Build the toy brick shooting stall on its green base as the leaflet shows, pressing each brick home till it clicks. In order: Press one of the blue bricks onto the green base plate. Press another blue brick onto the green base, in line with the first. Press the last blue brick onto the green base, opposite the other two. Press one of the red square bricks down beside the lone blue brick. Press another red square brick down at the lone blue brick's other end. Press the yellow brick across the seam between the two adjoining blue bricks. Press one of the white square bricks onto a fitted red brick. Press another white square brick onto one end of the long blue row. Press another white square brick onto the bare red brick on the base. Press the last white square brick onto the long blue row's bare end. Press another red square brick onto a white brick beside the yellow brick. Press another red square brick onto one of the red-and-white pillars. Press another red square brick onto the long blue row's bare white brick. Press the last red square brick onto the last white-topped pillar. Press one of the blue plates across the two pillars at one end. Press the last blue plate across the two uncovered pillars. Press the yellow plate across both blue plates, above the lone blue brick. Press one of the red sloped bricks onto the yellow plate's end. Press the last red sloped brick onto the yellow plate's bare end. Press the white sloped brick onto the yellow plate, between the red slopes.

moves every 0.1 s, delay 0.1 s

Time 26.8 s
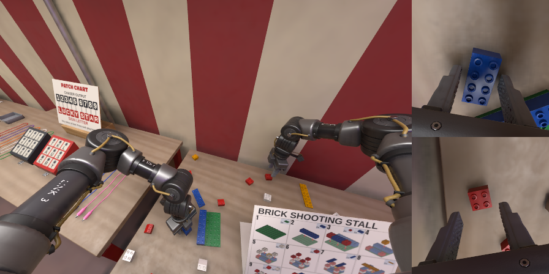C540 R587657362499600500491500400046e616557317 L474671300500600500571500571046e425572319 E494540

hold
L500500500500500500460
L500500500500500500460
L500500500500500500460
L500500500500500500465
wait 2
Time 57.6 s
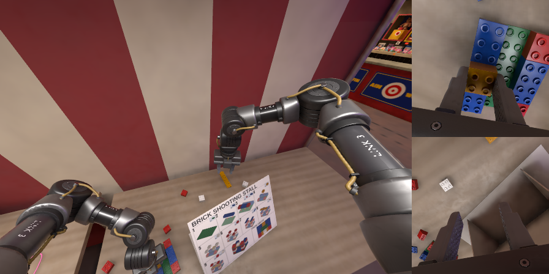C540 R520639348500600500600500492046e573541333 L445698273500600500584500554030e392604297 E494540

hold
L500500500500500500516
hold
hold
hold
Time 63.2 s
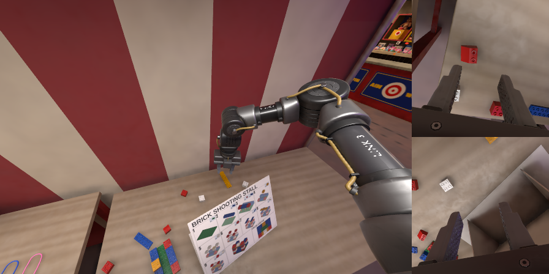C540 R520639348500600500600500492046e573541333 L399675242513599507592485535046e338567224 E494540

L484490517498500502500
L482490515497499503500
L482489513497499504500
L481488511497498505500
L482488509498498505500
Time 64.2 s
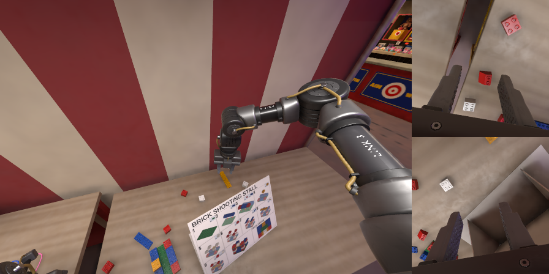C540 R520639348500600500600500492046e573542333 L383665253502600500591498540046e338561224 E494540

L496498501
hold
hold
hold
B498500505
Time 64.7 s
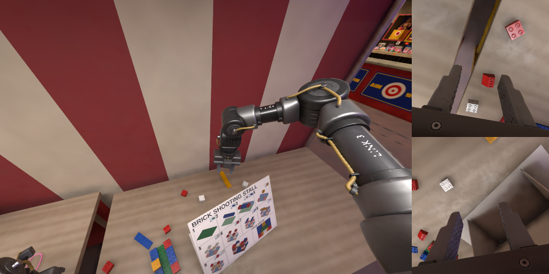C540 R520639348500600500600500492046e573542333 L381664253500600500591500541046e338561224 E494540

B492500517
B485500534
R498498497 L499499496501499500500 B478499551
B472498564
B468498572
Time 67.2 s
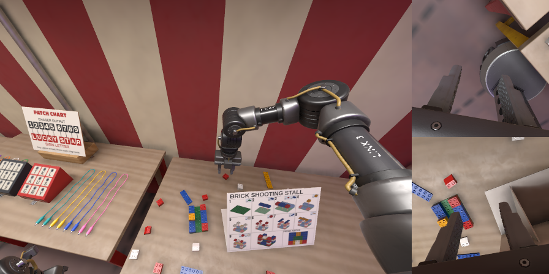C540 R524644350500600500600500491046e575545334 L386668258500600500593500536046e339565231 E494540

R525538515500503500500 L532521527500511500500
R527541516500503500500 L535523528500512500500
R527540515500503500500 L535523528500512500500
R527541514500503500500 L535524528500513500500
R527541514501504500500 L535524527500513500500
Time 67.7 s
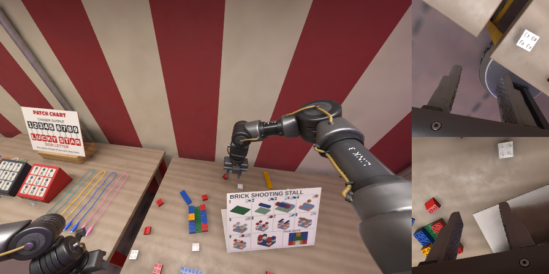C540 R538666357500600499599500486046e580559333 L404680272500600500599500514046e347582259 E494540

R527541515501503500500e506526497 L533523525500511500500e529524544
R527541515501503501500e503525497 L529522523500510500500
R525539513500503500500e500526496 L521521518500509500500
R521535511500503500500 L513517510500506500500
R514530507 L506510504501503500500
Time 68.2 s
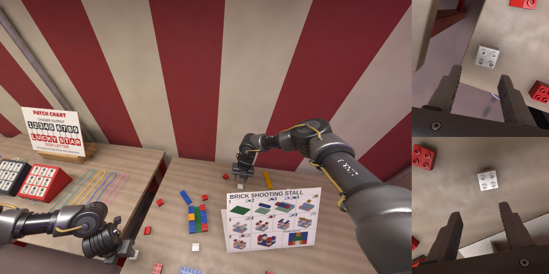C540 R549685363500600499598500481046e581573330 L415690280500600499600500499046e359592274 E494540

R509523505501501500500
R505512503 L500500500
L500500500500500500500
hold
hold
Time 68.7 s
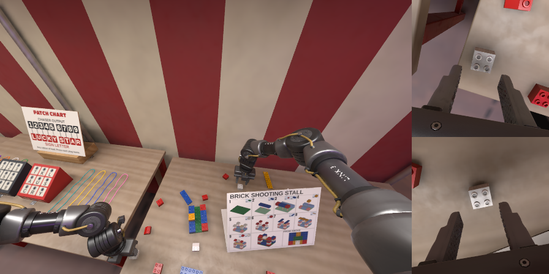C540 R552691365500600500598500480046e580578330 L416691281500600500600500498046e360593275 E494540

R500510501
R501521502501501500500
R501527501e491526494
R500524501e492525493
R501521500e490520495
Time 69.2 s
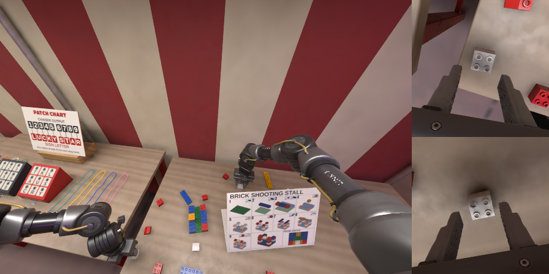C540 R553700366500600500598500479046e576587327 L416691281500600500600500498046e360593275 E494540

R500515500
R500508500
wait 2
R500500500
R500500500500500500460
R500500500500500500460
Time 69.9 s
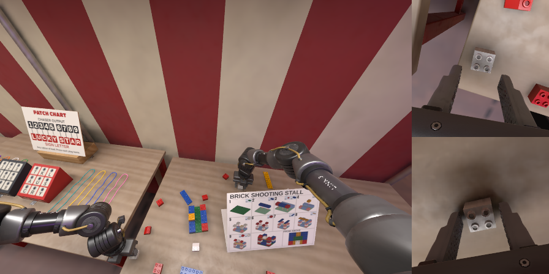C540 R553705366500600501598500479046e574591327 L416691281500600500600500499046e360593275 E494540

R500500500500500500460
R500500500500500500463
hold
hold
R499497499
R497486498500499500500
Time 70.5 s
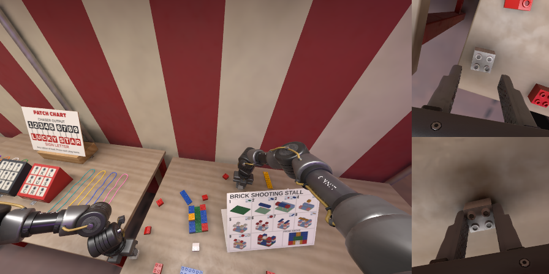C540 R552704366500600501598500479030e574591327 L416691281500600500600500498046e360593275 E494540

R492475496500498500500
R481471489499496500500
R468474481499494500500
R459480477500493500500
R455487475500493500500
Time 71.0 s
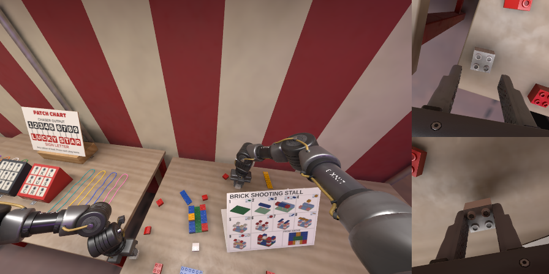C540 R540692359500600501599500487030e576581330 L415691281500600500600500499046e360593275 E494540

R453492473499493500500
R452492474499493500500
R454492474500493500500
R453492474500493500500e467497502
R453493473500493500500e465499500
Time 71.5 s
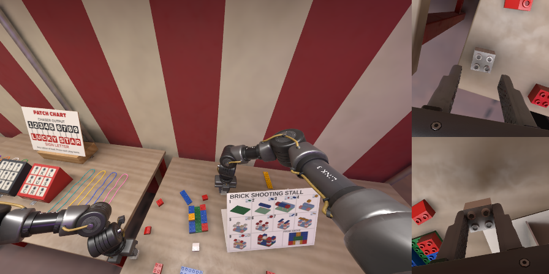C540 R518688347500600501600500498030e562580331 L416691281500600500600500498046e360593275 E494540

R453495474499493500500e462500498
R457499475499493500500
R461504478500494500500
R473512485500496500500
R485517491500498500500
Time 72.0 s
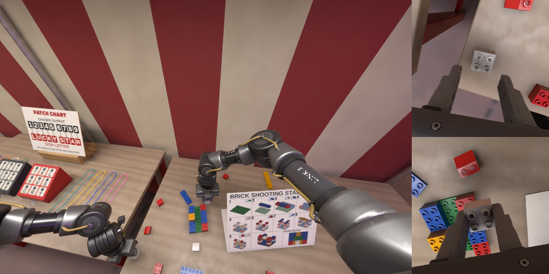C540 R495688334500600500599500511030e544583329 L416691281500600500600500498046e361593275 E494540

R494512496
R498504499
hold
hold
R500509499501499500500
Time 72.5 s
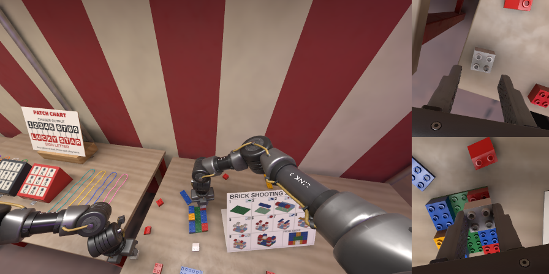C540 R493691333500600500599500511030e542585327 L416691281500600500600500498046e360593275 E494540

R500517499
R500516500
R500509501 L501502500
R500505500 L501510501
R500505499 L502520501
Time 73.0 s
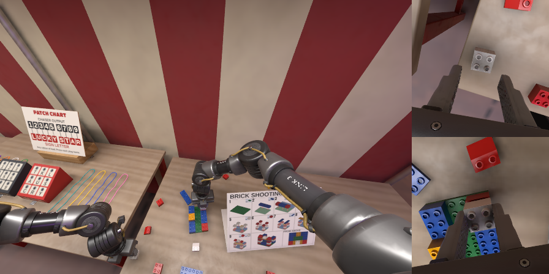C540 R493697333500600501599500512030e541589326 L416693281500600500600500498046e361594275 E494540

R500509500 L502525501
R500511500500500500500 L501525501
R500506500 L500520501
R500502500 L500516502
R500501500 L500509502
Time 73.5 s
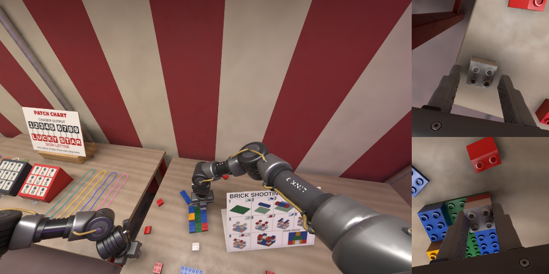C540 R493698333500600501599500512030e540590326 L416703282500600500600500499046e363600274 E494540

hold
hold
hold
R500501499500500500516 L500500500500500500460
L500500500500500500460
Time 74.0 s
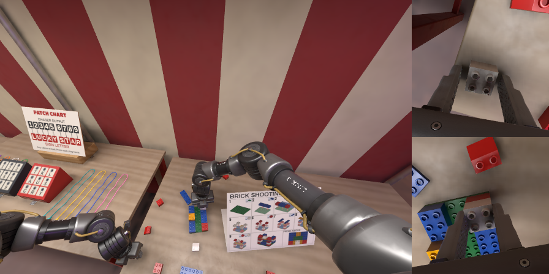C540 R493698333500600501599500512034e540590325 L416705282500600500600500498046e364601273 E494540

L500500500500500500460
L500499500500500500462
hold
hold
R501498501 L501498500
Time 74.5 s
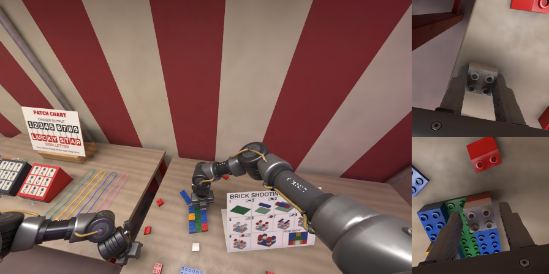C540 R493698333500600501599500512046e540590325 L416705282500600500600500498030e364601273 E494540

R504486502 L503487502
R509473503499500500500 L508475506
R520471507 L518471514500499500500
R531478511499499500500 L529475522500498500500
R538486515499497500500e533480510 L537482530499497501500
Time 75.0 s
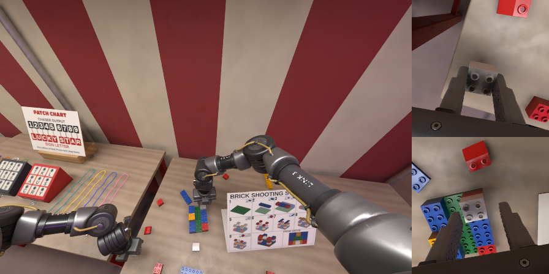C540 R501688336500600501599500512046e550582330 L423694288501600501600499500030e367597281 E494540

R541493517500495500500 L542488533499497501500e541499542
R542497516500495500500 L542492533e543498539
R542499514500495500500 L542493533500498500500
R543500512500495500500 L542494533500497500500
R543500510500495500500 L542493533500497500500
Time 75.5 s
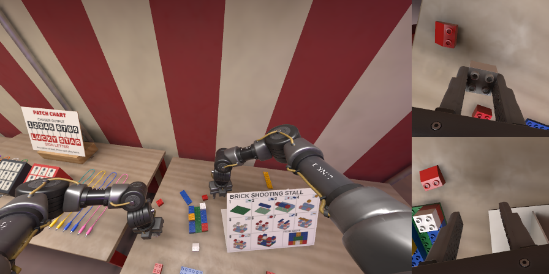C540 R523686343500600501598500521046e568576332 L445689305500600500600500505030e389597300 E494540

R543501508500496500500 L542493533501498500500e544492526
R543502506500496500500e540502493 L542494533501498500500e546486526
R544502504500495500500e541503491 L542494533500497500500e546488522
R545502502500495500500 L542495533500497500500e545493516
R544502501500495500500 L539499531500498500500
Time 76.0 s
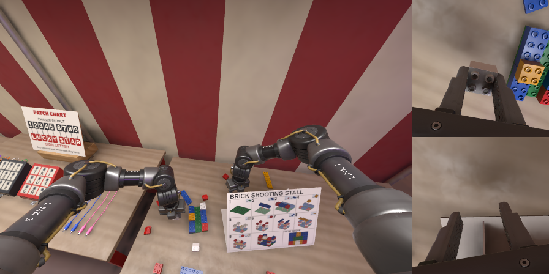C540 R543687346500600500596500529046e587575329 L464686320500600499600500509030e412592311 E494540

R544502501500495500500e536503487 L534504527501498500500
R544502502500495500500e535502486 L523512518
R545502503500496500500e531499487 L513517511
R544500504500496500500e526496489 L505513504
R543500504500495500500e526499487 L501505501
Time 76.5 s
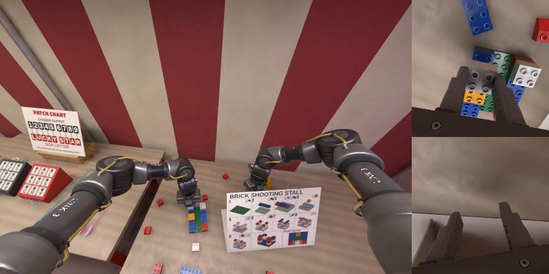C540 R566688347500600500593500537046e604574322 L477691331499600500599501511030e427594312 E494540

R543500505500495500500e527502484
R544501505500495500500e524502485
R544500507500495500500
R544500507500495500500
R544500507500496499500
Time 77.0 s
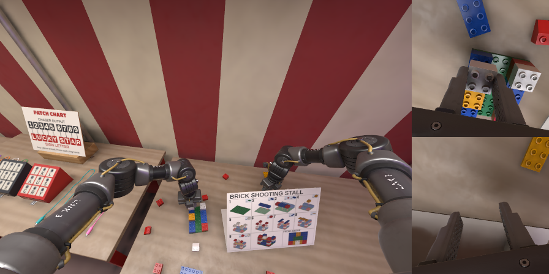C540 R589688350499600500589501545046e616574315 L477692331500600500599500511030e427595312 E494540

R543500506500496499500
R543500507501495500500
R544500507501495500500e512503490
R544501506500495500500e508506492
R543503506500495500500
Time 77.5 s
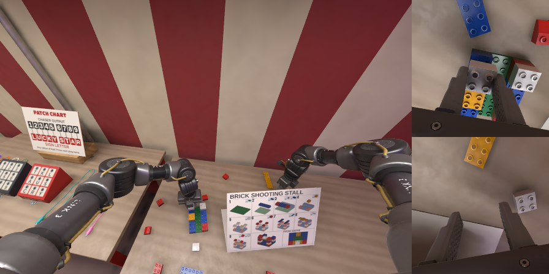C540 R612688354500600500585500553046e622575310 L477692331500600500599500511030e427595312 E494540

R534506506500496500500
R525509504500497499500
R513506502
hold
hold
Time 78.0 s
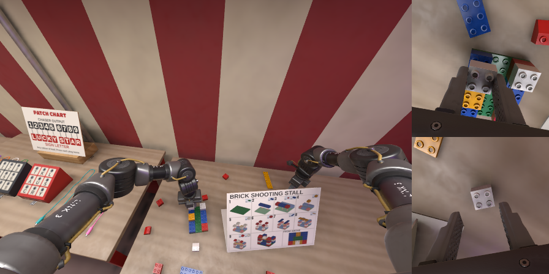C540 R626691356500600500582500557046e620578310 L477692331500600500599500511030e427595312 E494540

hold
hold
L499508500
L499515500501499500500
L499514499
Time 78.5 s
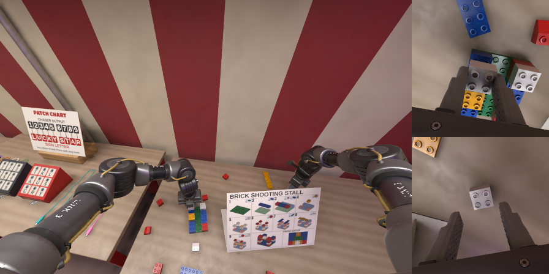C540 R626691356500600500582500557046e620578310 L477695331500600501599500512030e428596311 E494540

R500502500 L500508499
R500511501 L500505499
R500520501 L500505500
R500525502 L500509500
R501525502 L500512500
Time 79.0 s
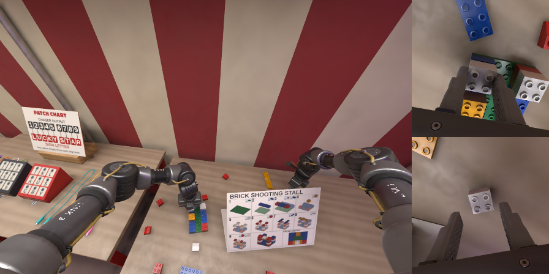C540 R626697357500600500582500557046e616585312 L477698331500600501599500512030e428598311 E494540

R500522501 L500506500
R500516501 L500502500
R500509502 L500501500
hold
hold
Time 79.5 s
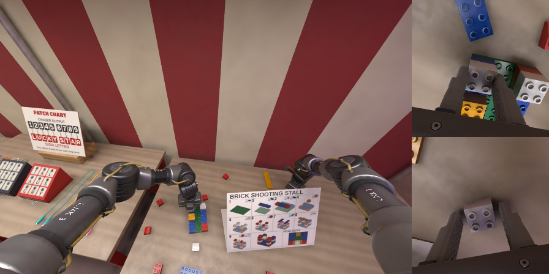C540 R626705357500600500582500557046e610592312 L477698331500600501599500512030e428598311 E494540

hold
R500500500500500501460 L500501500500500500516
R500500500500500501460
R500500500500500500460
R500500500500500500463
